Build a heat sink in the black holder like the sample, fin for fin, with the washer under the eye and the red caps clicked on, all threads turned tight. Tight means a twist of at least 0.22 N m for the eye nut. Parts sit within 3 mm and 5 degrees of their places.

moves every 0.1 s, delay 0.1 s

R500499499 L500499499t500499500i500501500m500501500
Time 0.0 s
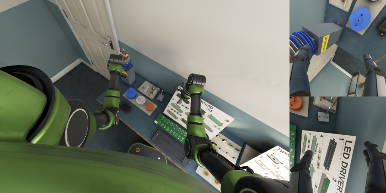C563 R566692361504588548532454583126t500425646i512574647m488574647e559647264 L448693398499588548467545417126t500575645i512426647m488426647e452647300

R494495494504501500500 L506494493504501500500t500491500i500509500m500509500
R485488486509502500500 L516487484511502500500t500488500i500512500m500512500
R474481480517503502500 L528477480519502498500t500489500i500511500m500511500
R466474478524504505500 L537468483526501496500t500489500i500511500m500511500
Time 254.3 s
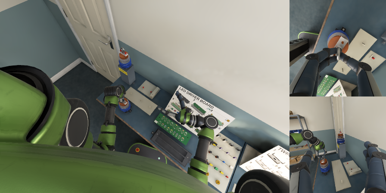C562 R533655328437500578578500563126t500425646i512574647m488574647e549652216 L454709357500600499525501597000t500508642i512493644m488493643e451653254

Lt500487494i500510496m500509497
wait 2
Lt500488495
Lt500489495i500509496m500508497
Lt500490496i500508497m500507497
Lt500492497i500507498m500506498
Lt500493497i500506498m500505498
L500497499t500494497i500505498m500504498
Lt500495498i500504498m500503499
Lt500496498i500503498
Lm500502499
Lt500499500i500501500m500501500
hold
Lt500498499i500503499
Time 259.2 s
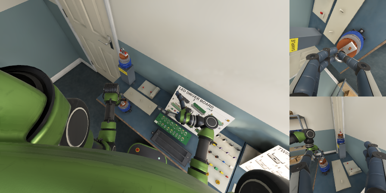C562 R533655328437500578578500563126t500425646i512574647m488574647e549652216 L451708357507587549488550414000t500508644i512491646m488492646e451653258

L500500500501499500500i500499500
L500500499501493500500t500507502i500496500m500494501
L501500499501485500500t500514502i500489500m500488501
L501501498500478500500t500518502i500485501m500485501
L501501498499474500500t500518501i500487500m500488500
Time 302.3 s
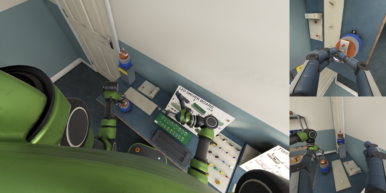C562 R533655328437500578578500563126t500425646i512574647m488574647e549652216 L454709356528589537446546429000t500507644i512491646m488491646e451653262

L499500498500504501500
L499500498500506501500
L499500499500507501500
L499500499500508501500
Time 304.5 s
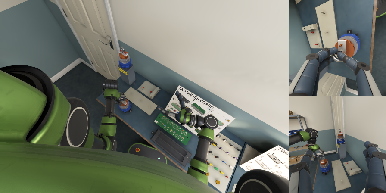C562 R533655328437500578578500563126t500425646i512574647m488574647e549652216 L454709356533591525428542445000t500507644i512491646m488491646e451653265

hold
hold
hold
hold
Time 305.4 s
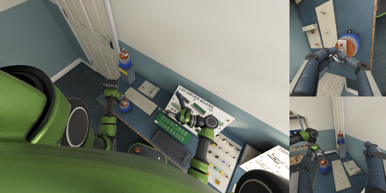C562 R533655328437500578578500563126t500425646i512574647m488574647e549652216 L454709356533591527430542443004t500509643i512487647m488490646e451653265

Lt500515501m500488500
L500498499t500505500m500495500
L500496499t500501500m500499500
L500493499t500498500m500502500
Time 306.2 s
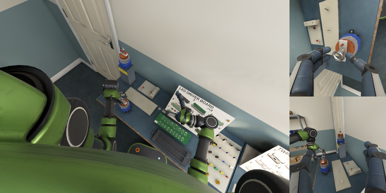C562 R533655328437500578578500563126t500425646i512574647m488574647e549652216 L454707356531590531435544438036t500527645i512474647m488474647e451653263

L500481498504484496500
L502487497506469495500
L503493497507454496500
L505496498506441497500
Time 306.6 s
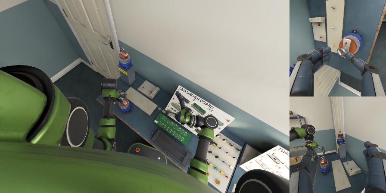C562 R533655328437500578578500563126t500425646i512574647m488574647e549652216 L454701356529588538445548431036t500527645i512474647m488474647e451653261

L506498500504434498500
L505499501501430498500
L504500503498428498500
L503500504494427497500
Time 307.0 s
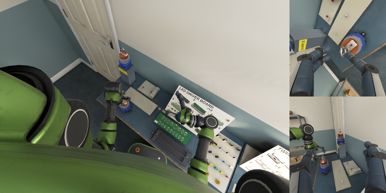C562 R533655328437500578578500563126t500425646i512574647m488574647e549652217 L455700357501585553498553415036t500527645i512474647m488474647e450653257

L502500505491427494500
L500500505490427491500
L498500505490427487500
L496499504491427484500
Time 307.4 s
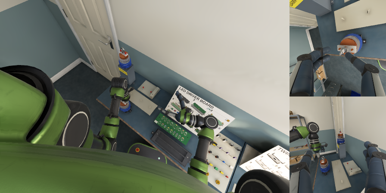C562 R533655328437500578578500563126t500425646i512574647m488574647e549652216 L455700358469589535561546435036t500527645i512474647m488474647e450653265

L495499503493427481500
L495498501497430480500
L495499500500434481500
L496498499502446484500
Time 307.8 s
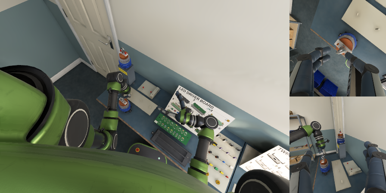C562 R533655328437500578578500563126t500425646i512574647m488574647e549652216 L454700359472596503596529495036t500527645i512474647m488474647e451653272

L497498498503460487500
L498497495505477486500
L499495492507488484500
L499495493507495487500
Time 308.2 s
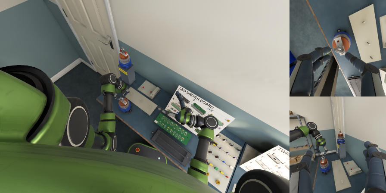C562 R533655328437500578578500563126t500425646i512574647m488574647e549652216 L453700359488599495590513543036t500527645i512474647m488474647e451653269

hold
hold
hold
hold
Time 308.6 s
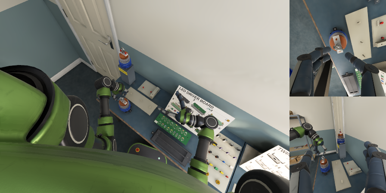C562 R533655328437500578578500563126t500425646i512574647m488574647e549652216 L454699357500600501588500547036t500527645i512474647m488474647e451653264

hold
L500504499500496500500
L500508499500492500500
L500514498500486500500
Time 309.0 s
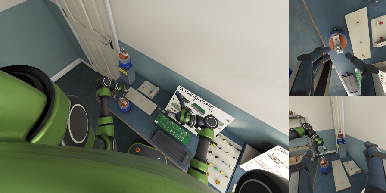C562 R533655328437500578578500563126t500425646i512574647m488574647e549652216 L453699357500600501588500548036t500527645i512474647m488474647e451653264

L500518499500482500500
L501520499500479499500
L501522499501478500500
L500526499501481500500
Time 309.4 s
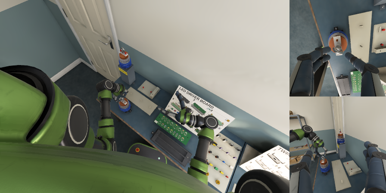C562 R533655328437500578578500563126t500425646i512574647m488574647e549652216 L454704357500600500579500561036t500527645i512474647m488474647e452653261

L500529499501486500500
L500529499
L500525499500496500500
L500517499
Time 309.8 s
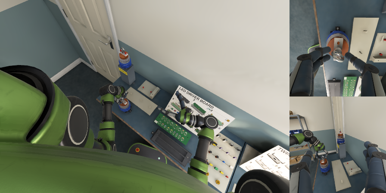C562 R533655328437500578578500563126t500425646i512574647m488574647e549652216 L454712358500600500567500574036t500527645i512474647m488474647e452653259

hold
hold
hold
hold
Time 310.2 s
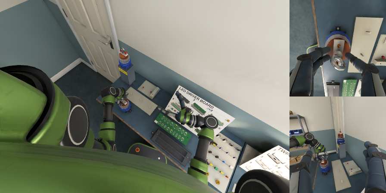C562 R533655328437500578578500563126t500425646i512574647m488574647e549652216 L454717358500600500566500575036t500527645i512474647m488474647e452653259

Lt500496500i500505500m500504500
Lt500495500m500505500
Lt500495500i500505500m500505500
Lt500495500i500505500m500505500
Lt500495500i500505500m500505500
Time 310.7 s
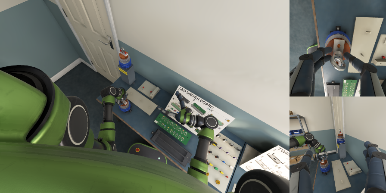C562 R533655328437500578578500563126t500425646i512574647m488574647e549652216 L454717358500600500566500575027t500523645i512479647m488478647e452653259

Lt500495500i500505500m500505500
Lt500501500i500501500m500505500
Lt500494498i500505498m500504498
Lt500485493i500512495m500511495
Lt500476488i500518492m500517492
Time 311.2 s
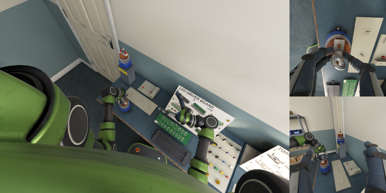C562 R533655328437500578578500563126t500425646i512574647m488574647e549652216 L454717358500600500566500575020t500520646i512482647m488482647e452653259

Lt500475488i500519492m500518492
Li500519492
Lt500477489
hold
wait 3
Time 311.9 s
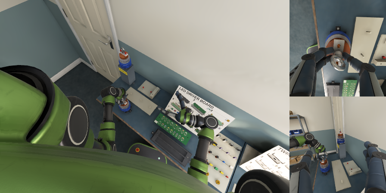C562 R533655328437500578578500563126t500425646i512574647m488574647e549652216 L454717357500600500566500575018t500518644i512483646m488483646e452653259

L500498499
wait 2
L500498499501497500500
L500498499501495500500
L500498499501490500500
L500498499500487500500
L500498499500487499500
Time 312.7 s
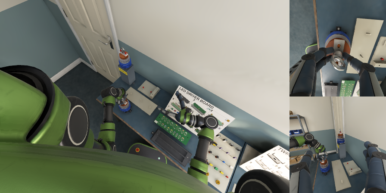C562 R533655328437500578578500563126t500425646i512574647m488574647e549652216 L454717357500600501562500579018t500518644i512483646m488483646e452653258

L500498500500489500500
hold
L500498499501496500500
hold
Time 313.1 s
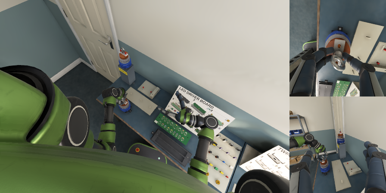C562 R533655328437500578578500563126t500425646i512574647m488574647e549652216 L454717358500600500553500585018t500518644i512483646m488482646e452653257

hold
Lm500520492
hold
Lt500483493i500514495m500515495
Lt500494498i500505498m500505498
Lt500501500i500499500m500499500
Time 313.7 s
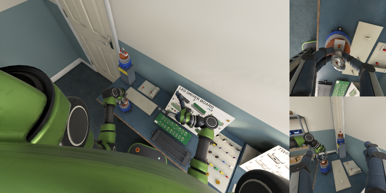C562 R533655328437500578578500563126t500425646i512574647m488574647e549652216 L454717358500600501552499585018t500518644i512483646m488482646e452653256

L500498499t500502500i500498500m500498500
Lt500503500i500497500m500497500
Lt500504500i500496500m500497500
Lt500506500i500494500m500495500
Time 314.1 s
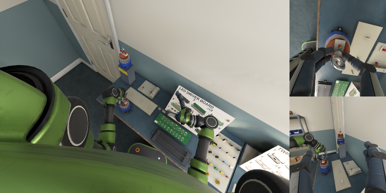C562 R533655328437500578578500563126t500425646i512574647m488574647e549652216 L454717358500600501552499586024t500521645i512481646m488479647e452653256

hold
Li500496500
Lt500501501
hold
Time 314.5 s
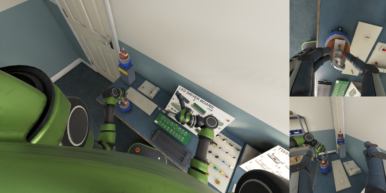C562 R533655328437500578578500563126t500425646i512574647m488574647e549652216 L454717358500600501552499586035t500527645i512475646m488475647e452653256

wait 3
L500500499
hold
hold
L497495500498500501500
L495490502497500502500
L495483502
L497478501498500501500
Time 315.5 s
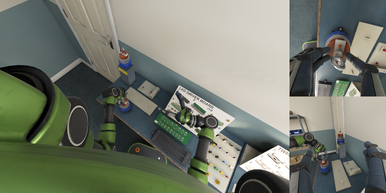C562 R533655328437500578578500563126t500425646i512574647m488574647e549652216 L453716358499600500552501586036t500527646i512474646m488474647e452653257

L499479500499501501500
L499482499499503500500
L500489499
hold
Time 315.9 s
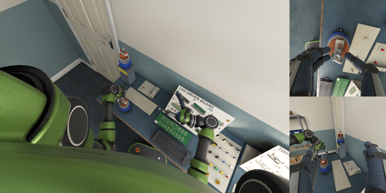C562 R533655328437500578578500563126t500425646i512574647m488574647e549652216 L452710358498600498552503585036t500527646i512474646m488474647e451653258

L500497499
hold
hold
hold
